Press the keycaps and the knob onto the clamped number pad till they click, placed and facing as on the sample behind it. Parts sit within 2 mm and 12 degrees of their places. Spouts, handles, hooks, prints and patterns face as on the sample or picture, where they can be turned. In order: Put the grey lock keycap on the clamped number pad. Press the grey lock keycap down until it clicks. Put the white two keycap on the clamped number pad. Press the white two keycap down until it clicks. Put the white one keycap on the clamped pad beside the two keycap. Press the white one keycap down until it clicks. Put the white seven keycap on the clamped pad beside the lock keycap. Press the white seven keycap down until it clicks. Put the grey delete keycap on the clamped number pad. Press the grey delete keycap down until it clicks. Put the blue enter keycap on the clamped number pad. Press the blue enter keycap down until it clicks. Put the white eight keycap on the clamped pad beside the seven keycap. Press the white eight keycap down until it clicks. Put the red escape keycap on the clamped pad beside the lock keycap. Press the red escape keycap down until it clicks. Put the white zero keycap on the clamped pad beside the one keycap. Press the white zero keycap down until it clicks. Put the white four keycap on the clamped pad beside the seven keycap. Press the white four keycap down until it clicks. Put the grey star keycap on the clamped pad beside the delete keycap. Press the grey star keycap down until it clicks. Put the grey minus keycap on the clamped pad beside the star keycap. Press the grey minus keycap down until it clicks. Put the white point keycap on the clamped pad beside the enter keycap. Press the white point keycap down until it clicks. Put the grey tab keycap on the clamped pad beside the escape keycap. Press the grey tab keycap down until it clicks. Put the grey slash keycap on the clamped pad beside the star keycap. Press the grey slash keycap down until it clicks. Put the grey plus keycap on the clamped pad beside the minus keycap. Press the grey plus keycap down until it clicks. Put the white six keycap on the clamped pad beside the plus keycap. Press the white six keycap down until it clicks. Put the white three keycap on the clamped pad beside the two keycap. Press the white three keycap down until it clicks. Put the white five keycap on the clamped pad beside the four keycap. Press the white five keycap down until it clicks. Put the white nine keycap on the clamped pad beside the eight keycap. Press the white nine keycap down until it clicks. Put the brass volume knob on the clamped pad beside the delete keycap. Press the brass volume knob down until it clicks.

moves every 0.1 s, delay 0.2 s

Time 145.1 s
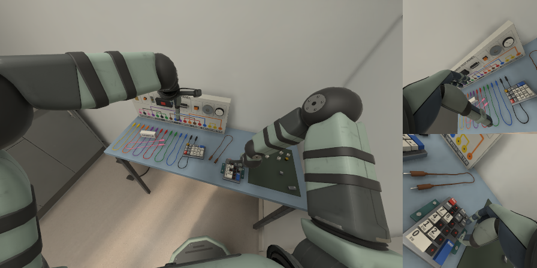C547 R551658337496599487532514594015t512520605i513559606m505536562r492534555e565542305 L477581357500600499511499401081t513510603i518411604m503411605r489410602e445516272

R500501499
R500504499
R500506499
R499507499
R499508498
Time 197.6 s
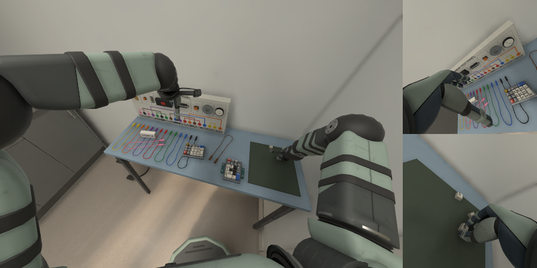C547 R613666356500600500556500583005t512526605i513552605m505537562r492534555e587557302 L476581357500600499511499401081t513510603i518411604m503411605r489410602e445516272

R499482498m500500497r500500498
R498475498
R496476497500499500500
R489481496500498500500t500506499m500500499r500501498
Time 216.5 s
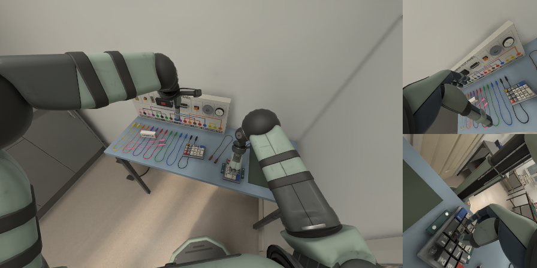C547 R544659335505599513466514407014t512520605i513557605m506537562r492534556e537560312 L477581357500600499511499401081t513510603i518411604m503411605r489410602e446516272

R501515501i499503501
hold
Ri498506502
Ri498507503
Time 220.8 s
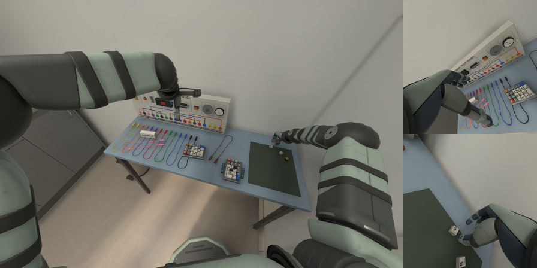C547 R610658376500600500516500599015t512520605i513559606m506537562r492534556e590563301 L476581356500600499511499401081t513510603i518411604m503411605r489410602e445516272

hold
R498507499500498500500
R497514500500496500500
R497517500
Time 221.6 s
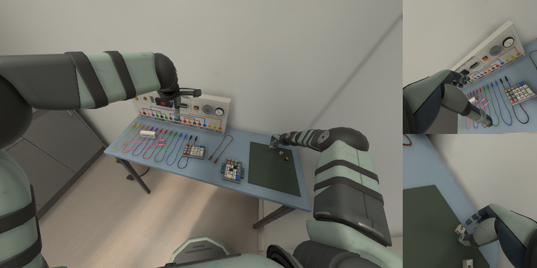C547 R609666376500600500512500599015t512520605i513559606m506537562r492534556e589570302 L476581356500600499511499401081t513510603i518411604m503411605r489410602e445516271

hold
hold
R499499499t500505500i500496500
Rt500507500i500494500
Ri500494500
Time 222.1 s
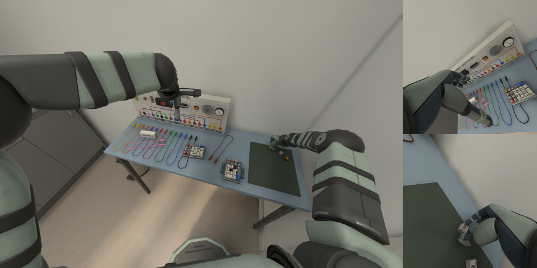C547 R609666376500600500512500599015t512520605i513559606m506537562r492534556e589570302 L476581356500600499511499401081t513510603i518411604m503411605r489410602e445516272

R499499499t500506500i500494500
Rt500506500i500494500
Rt500504499i500497499
Rt501506498i501495498m500500499r500500498
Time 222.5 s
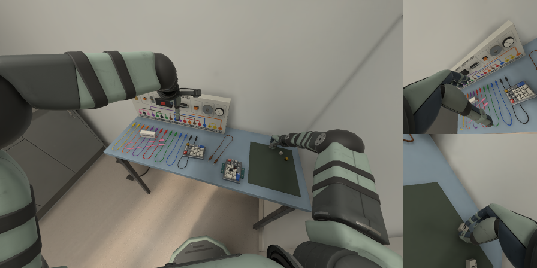C547 R609667377500600500512500599006t512526605i513553606m506537562r492534556e589571302 L476581356500600499511499401081t513510603i518411604m503411605r489410602e445516272

Rm500500497
Rr500500497
Rm500500497
hold
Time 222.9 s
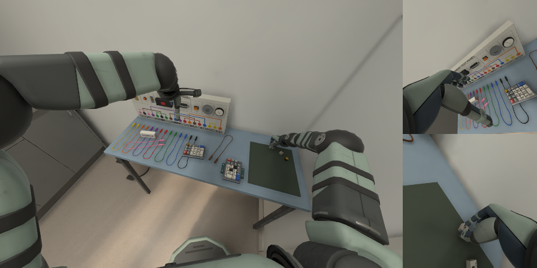C547 R609667377500600500512500599005t513527605i513552606m506537559r492534553e589571302 L476581356500600499511499401081t513510603i518411604m503411605r489410602e445516272

Rr500501498
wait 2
R499493498
R499482498
R498475498
R496475496
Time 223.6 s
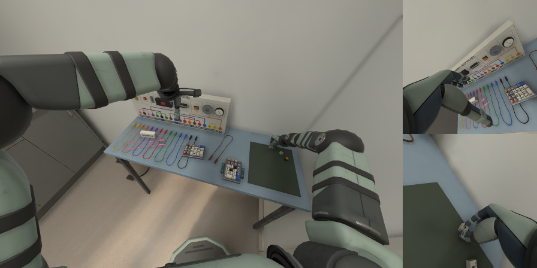C547 R609665376500600500512500599005t513527605i513552606m506537558r492535551e589568302 L476581356500600499511499401081t513510603i518411604m503411605r489410602e445516271

R489480492500501499500
R479485487500502499500
R466490480500502500500e494474496
R456494473500503500500e492475497
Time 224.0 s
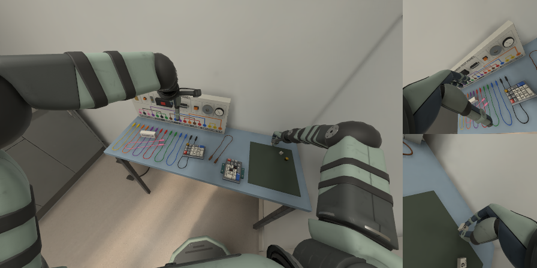C547 R606656375500600500513500599005t513527605i513552606m506537558r492535551e588557301 L476581356500600499511499401081t513510603i518411604m503411605r489410602e445516272

R449497469500504500500
R446499467500504500500
R445500467499504500500
R445500467499504500500
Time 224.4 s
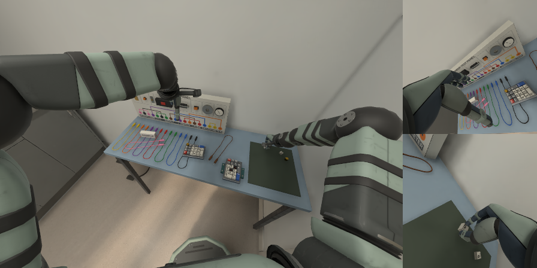C547 R588655364500600501517499598005t513527605i513552606m506537558r492535551e584547299 L476581357500600499511499401081t513510603i518411604m503411605r489410602e445516272

R445500467500504500500
R446500466500504500500
R446500467499504500500
R447502468499504501500
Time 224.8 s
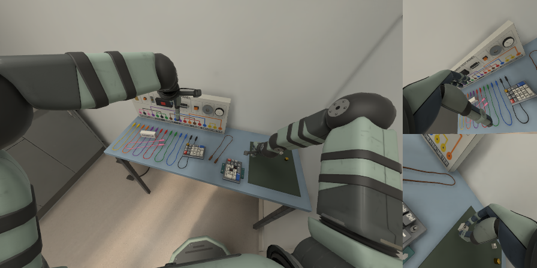C547 R563655349500600501524499597005t513527605i513552606m506537558r492535551e572542302 L476581357500600499511499401081t513510603i518411604m503411605r489410602e445516272

R453503471500503501500
R462504475500503500500
R473503482
R484502490
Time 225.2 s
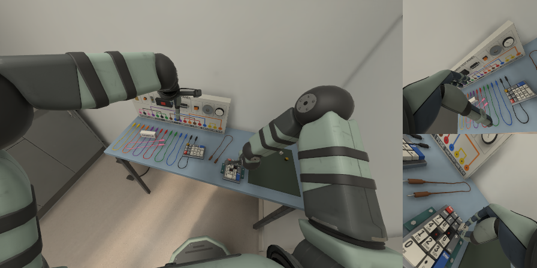C547 R544656338500600500528500596005t513527605i513552606m506537558r492535551e555542306 L477581357500600499511499401081t513510603i518411604m503411605r489410602e446516272

R493501495
R498500498
hold
hold
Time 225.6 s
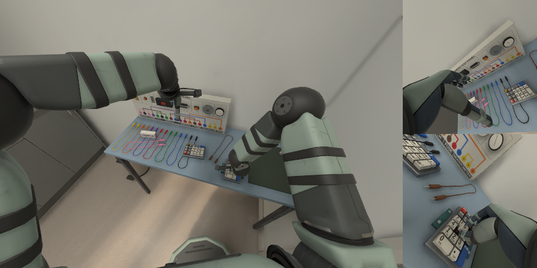C547 R540657336500600500529500596005t513527605i513552606m506537558r492535551e549543307 L477581357500600499511499401081t513510603i518411604m503411605r489410602e446516272

hold
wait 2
R501500499
hold
hold
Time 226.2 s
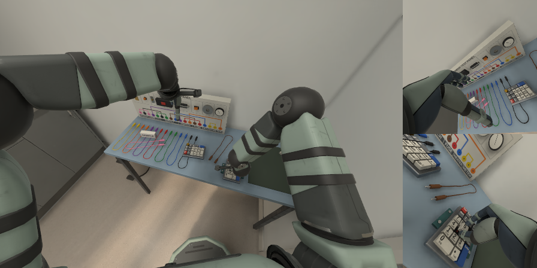C547 R540657336500600500529500596005t513527605i513552606m506537558r492535551e549543307 L477581357500600499511499401081t513510603i518411604m503411605r489410602e446516272

hold
R499503499500502500500
R499506498
R499506498
R500503499
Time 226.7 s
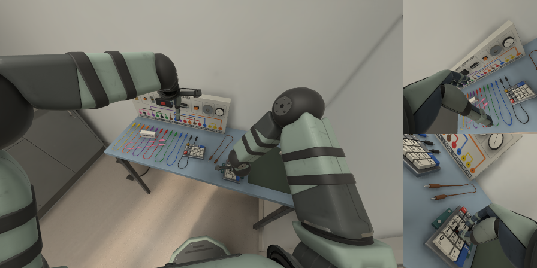C547 R540658336500600500531500595005t513527605i513552606m506537558r492535551e549545307 L477581357500600499511499401081t513510603i518411604m503411605r489410602e446516272

R500501499
hold
hold
Rt500504499i501496499m500500499
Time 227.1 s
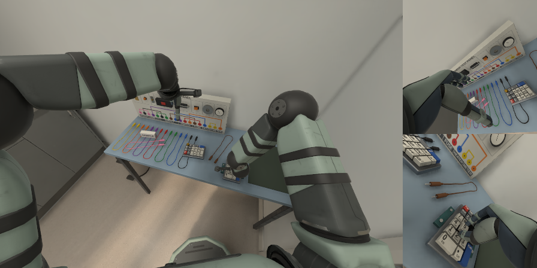C547 R540659336500600500531500595005t513527605i513552606m506537558r492535551e548546308 L477581357500600499511499401081t513510603i518411604m503411605r489410602e446516272

R499500499t500501500i500499500m500500499
Rt500499500i500501500m500500501
R500500499m500500501
Rt500499500i500501500
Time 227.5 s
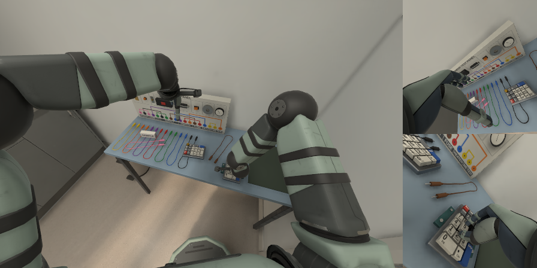C547 R540660336500600500531500595007t512526605i513553606m506537558r492535551e548546308 L477581357500600499511499401081t513510603i518411604m503411605r489410602e446516272

R500499499t500499500i500501500
R499498499t500497500i499503500
R499497499t500494500i499505500m500500501r500500501
R499497498499500500500t500495500m500500502r500499503
R500498496498501501500i500502500m500499503
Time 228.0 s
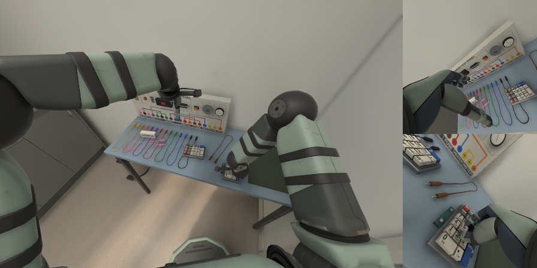C547 R540659336500600500531500595011t512523605i513556606m506537559r492535551e548545308 L477581357500600499511499401081t513510603i518411604m503411605r489410602e446516272

R499497493495501502500t500499499r500499503
R498496490492500503500
R498496491491499503500m499500501
R499498492493500502500
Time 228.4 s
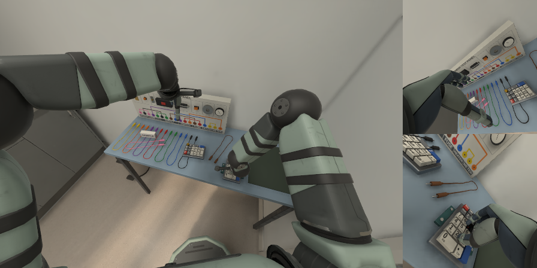C547 R540658334498600495531505595014t512520605i513558606m506536561r492534554e551543307 L477581357500600499511499401081t513510603i518411604m503411605r489410602e446516272

hold
hold
hold
hold
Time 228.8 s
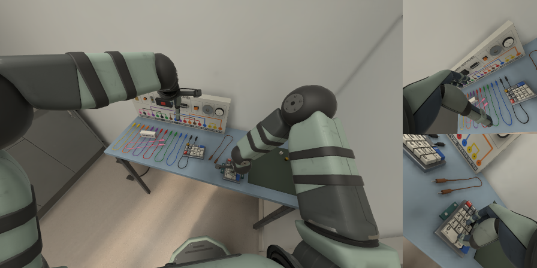C547 R539658331496599487531514594015t512520604i513558606m505536562r492533555e554542306 L477581357500600499511499401081t513510603i518411604m503411605r489410602e445516272

R499502499t500501500
R499504499
R500506499
R500506499
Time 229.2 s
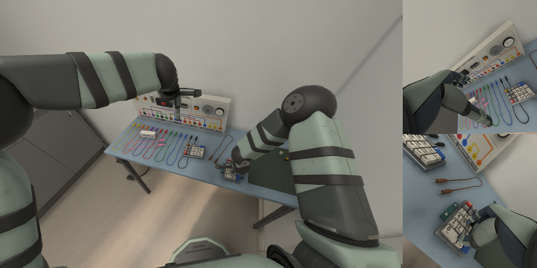C547 R539659331496599487531514594014t512520604i513558606m505536562r492533555e553543306 L477581357500600499511499401081t513510603i518411604m503411605r489410602e446516272

R500508498i500501500
R499511497i500502500
R499513497
R499514496i499504501
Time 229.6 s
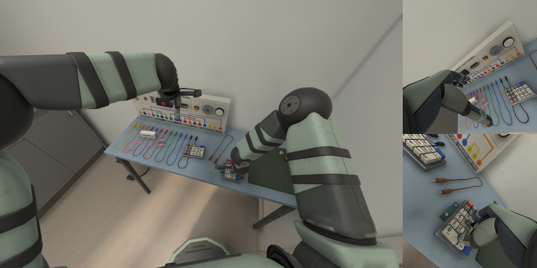C547 R540660333496599489531512594012t512521604i513555604m505536562r492533555e553544308 L477581357500600499511499401081t513510603i518411604m503411605r489410602e446516273

R498514495i499506502
Ri499508503
Ri499510503
Ri499511503
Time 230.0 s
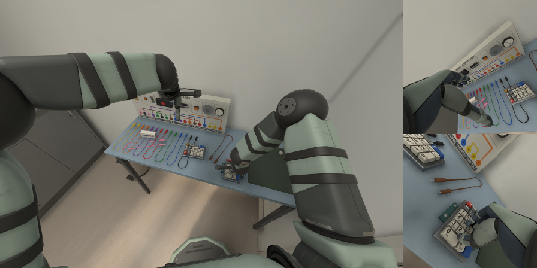C547 R540660334496599490531510594011t512521604i513553603m505536562r492533555e553545309 L476581357500600500511500401081t513510603i518411604m503411605r489410602e446516273

R498511493i499512504
R498503493i499513504
R498495494i499514504
R499493496i499512502
R501492499
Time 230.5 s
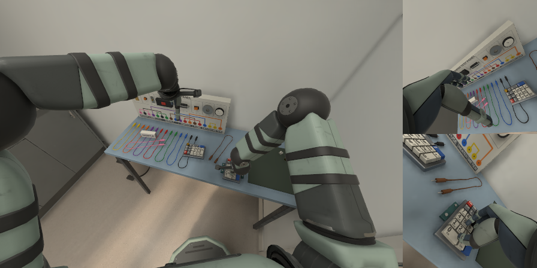C547 R539659332496599488531513594016t512521604i512563607m505536562r492533555e553543307 L477581357500600499511499401081t513510603i518411604m503411605r489410602e446516272

R506491501500502500500i500496499
R514492503500504500500i500492499
R527494509501507499500e522500498
R540496516502510499500i500495499e529501497
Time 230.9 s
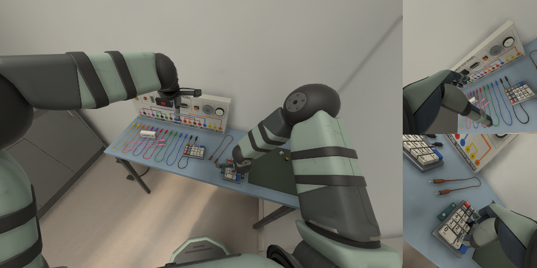C547 R543656333495599488535513593015t512521604i512561606m505536562r492533555e556540305 L477581357500600499511499401081t513510603i518411604m503411605r489410602e446516272

R550499520502513499500
R556499523503515499500
R560499523503515499500
R559498523503515498500
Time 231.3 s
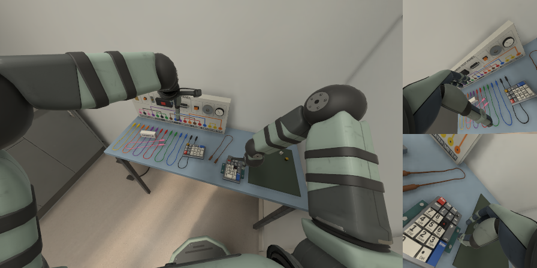C547 R561655340495599491550510586014t512521604i513558605m505536562r492533555e568541303 L476581357500600499511499401081t513510603i518411604m503411605r489410602e445516272

R559498523502515498500
R558499523502516498500
R559500523502516498500
R558501523503515497500
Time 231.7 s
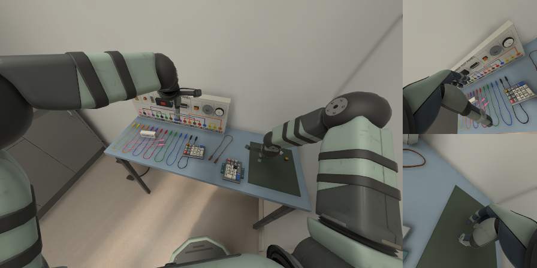C547 R586655350496600495567507574014t512521604i513558605m505536562r492533555e578544301 L476581357500600499511499401081t513510603i518411604m503411605r489410602e445516272

R557502523503515497500
R555504521502514498500
R547504517501512498500
R536504514501510498500
